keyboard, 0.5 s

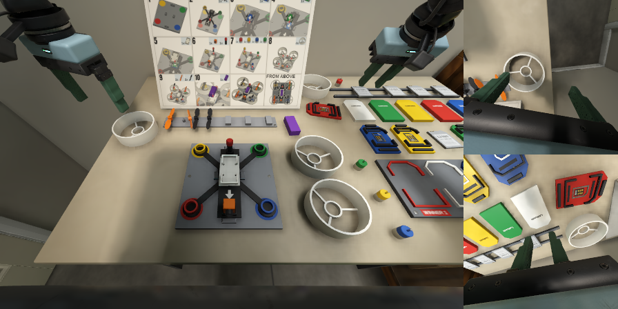R 372 229 427, 6 94 32, -98 0 19, 30. L -291 216 321, 0 100 0, -94 0 34, 110. Base. Head 0 52. Camera 317, 0 79 62, 100 0 0

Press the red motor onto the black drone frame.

R> d3 f7 w102 i4 e3 l1
